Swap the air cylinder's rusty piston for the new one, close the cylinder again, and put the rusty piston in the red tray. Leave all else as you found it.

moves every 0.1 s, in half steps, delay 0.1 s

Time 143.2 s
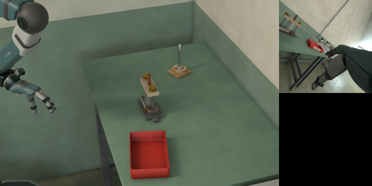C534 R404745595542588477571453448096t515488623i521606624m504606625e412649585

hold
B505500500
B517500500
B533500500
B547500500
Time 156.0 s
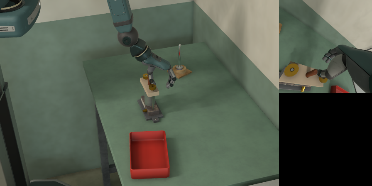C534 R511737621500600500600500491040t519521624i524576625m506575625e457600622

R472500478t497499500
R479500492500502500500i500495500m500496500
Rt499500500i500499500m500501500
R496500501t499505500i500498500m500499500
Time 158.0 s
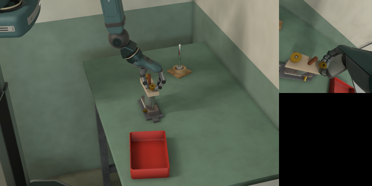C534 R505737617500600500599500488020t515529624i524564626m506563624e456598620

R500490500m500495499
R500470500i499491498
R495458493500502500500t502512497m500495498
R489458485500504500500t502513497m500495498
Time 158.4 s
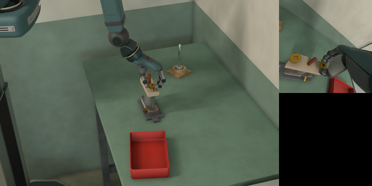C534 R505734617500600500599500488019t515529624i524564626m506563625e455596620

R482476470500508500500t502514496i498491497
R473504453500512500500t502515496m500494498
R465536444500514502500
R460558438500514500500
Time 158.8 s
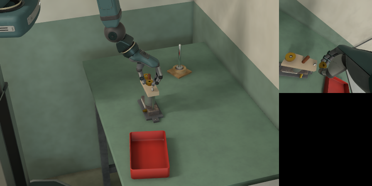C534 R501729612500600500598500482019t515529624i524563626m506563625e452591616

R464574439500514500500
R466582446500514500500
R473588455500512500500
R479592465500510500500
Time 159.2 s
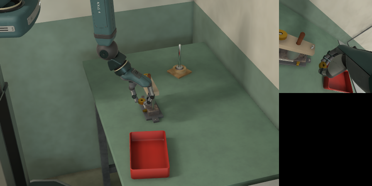C534 R494744600500600500596500472019t515529624i524563626m507563625e455604607

R485588476
R489576485
R495556493t501508498i499495499m500497499
R498542498t500501500i500499500m500499500
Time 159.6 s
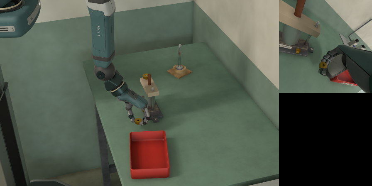C534 R490762595499600500595501468019t515529624i524563626m507563625e458621602

R500526498500500498500t500498500i500502500m500502500
R500512500t500496500i500504500m500504500
Rt500494500i500509500m500508500
R498500500500500500500t500494500i500507499
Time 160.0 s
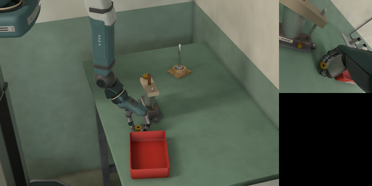C534 R490768595500600500595500468026t515525624i524566626m507566625e458627602

Rt500498500i500504499
hold
hold
R500474502t500496500i500503500m500504500
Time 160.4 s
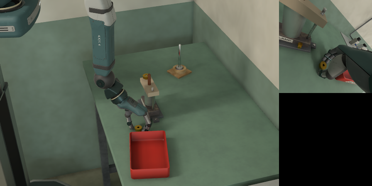C534 R490768594500600500595500467035t515522624i524572625m507572625e458627602

R502444502
R503418505
R501408513500498500500
R505400524500494502500
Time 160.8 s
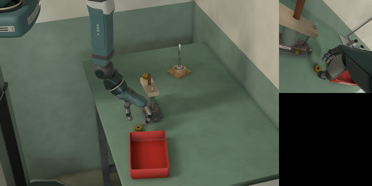C534 R490753596501600500595499468042t515518624i524575625m507575625e457613603

R507402534500492502500
R511406545500488500500
R513412556500486500500
R514420568500484500500
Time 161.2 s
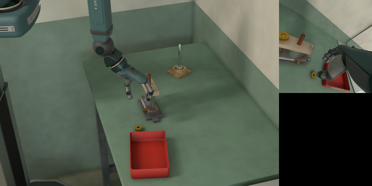C534 R492733604500600499597500476042t515518624i524575625m507575625e452594611

R516430579502482500500
R518444588502478502500
R521456594500476502500
R520480598500476500500
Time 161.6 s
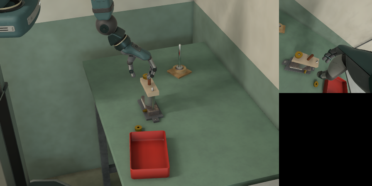C534 R496721621500600499600500491042t515518624i524575625m507575625e448582623

R519504594502478498500
R516534579502484500500
R512554558502488500500
R507562534500492500500
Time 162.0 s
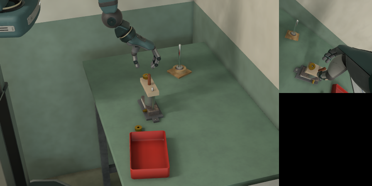C534 R499726637500600500600500503042t515518624i524575625m507575625e451588632

R503558515
R499548506
R500538502
R500522502
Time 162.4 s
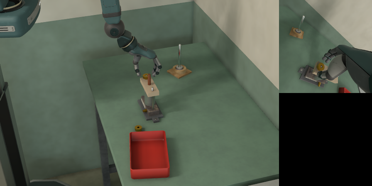C534 R500736639500600500600500505042t515518624i524575625m507575625e455596633

R500510500
hold
hold
hold
hold
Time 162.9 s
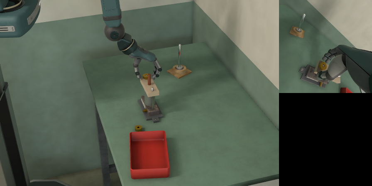C534 R500738639500600500600500505042t515518624i524575625m507575625e457598633

hold
R520498484500504500500
R539500471500508500500
R550500478
R549498498500500500500t501502500
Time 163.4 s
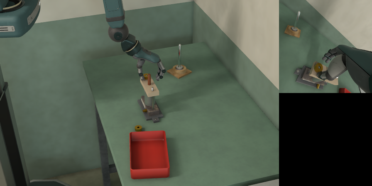C534 R505738635499600500600501501046t514514625i524575625m507575625e457600631

R540498523500496498500
R524498540500492498500t504506500
R497500544500490500500t507505500
R473500539500492500500t508501500
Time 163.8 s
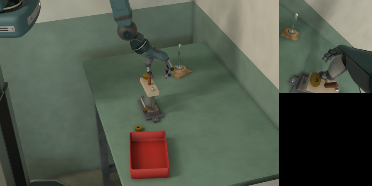C534 R511738641500600500600500506038t512522624i524575625m507575625e457600635

R457500518t506498500
R452500496t504495501
R465500472500506500500t500495501
R480502459500510500500t496494501
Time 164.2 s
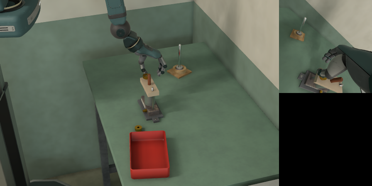C534 R504738643500600500600500507038t521522624i524575625m507575625e457599636

R507500457500510500500t494496500
R528500463500508500500t493499500
R544498485500502500500t493502500
R547498510500498500500t495506500
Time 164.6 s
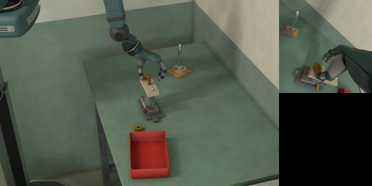C534 R506738635500600500600500501049t514511625i524575625m507575625e457600631

R534498532500492500500t499508499
R513498544500490500500t503509499
R487500542500490500500t507506500
R467500532t508501501
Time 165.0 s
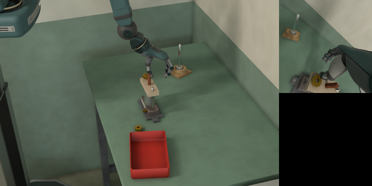C534 R511737641500600500600500506038t508523623i524575625m507575625e457600634

R454500507t508496501
R454502484500502500500t506492501
R469502465500506500500t501489501
R491502455500510500500t497489501
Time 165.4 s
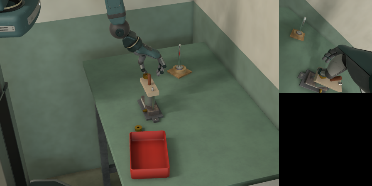C534 R503737641500600500600500506038t523522624i524575625m507575625e456598634

R517500459500510500500t493492501
R539500471500506500500t492498501
R546500497500500500500t492503500
R543500521500496500500t495507500
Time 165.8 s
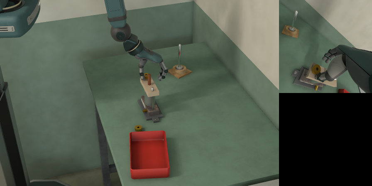C534 R507737635500600500600500501051t515509625i524575625m507575625e457599631

R524498540500492500500t500510500
R503498546500490498500t506510500
R478500538500492498500t512507501
R456500524500496500500t513500501
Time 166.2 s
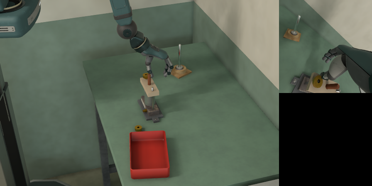C534 R510737642500600500600500507037t507523623i524575625m507575625e457600634

R452500496t510496501
R459502471500506500500t505492501
R482502457502510500500t501491501
R504502454500510500500t496492501
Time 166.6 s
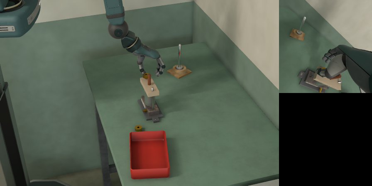C534 R502737640500600500600500505040t524520624i524575625m507575625e456598634

R530500465500508500500t493495500
R544500483t492501499
R545498507500498500500t493506499
R537498530500492500500t497511499
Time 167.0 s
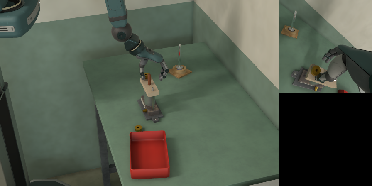C534 R507737635500600500600500501052t514508624i524575625m507575625e457599631

R515498544500490500500t503512500
R491498545500492498500t509510500
R465500532500494500500t511504501
R453502509500498500500t509498501
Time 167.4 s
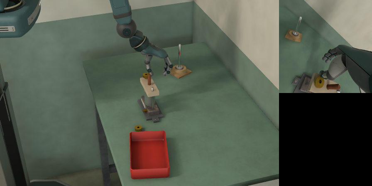C534 R508737644500600500600500508034t513526623i524575625m507575625e457599636

R457502483500504500500t506494502
R469502465500508500500t502491502
R493502456500510500500t498491501
R511500455500510500500t493493501
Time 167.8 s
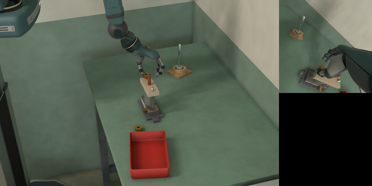C534 R502737639500600500600500504042t524518625i524575625m507575625e456598633

R516500471t492498500
R511500488t492503500
Rt494505499
Rt498504499
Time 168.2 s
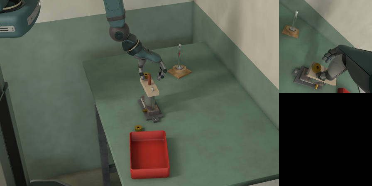C534 R504737635500600500600500501044t514516625i524575625m507575625e456598631

R502500498t500503500
R518500500t502501500
R536500505
R538500522500496500500
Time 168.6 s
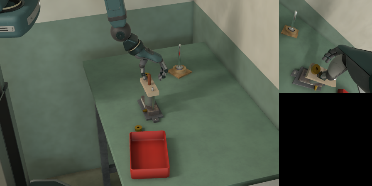C534 R508737635500600500600500501045t512515624i524575625m507575625e457599631

R527498536500492500500t503504500
R503500544500490500500t506504500
R479500541500492500500t506500500
R462500525t504497500
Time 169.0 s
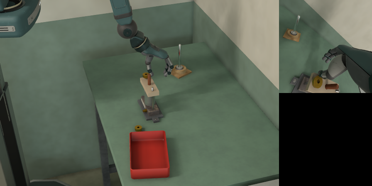C534 R511737642500600500600500507037t515523624i524575625m507575625e457600634

R454500503t502495501
R459500481500504500500
R466500466500506500500t498503500i499495500m500495500
R475500474500506500500t497500500
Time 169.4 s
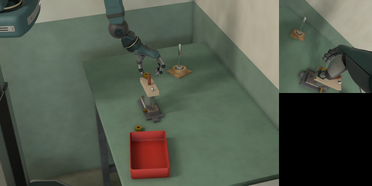C534 R501737640500600500600500506040t518519625i524574625m507575625e456598634

R480500488t497500500m500495500
Rt498503500i501500500m500499500
Rt500509499i500498500m500498499
R500500500t500502500i500499500m500499500
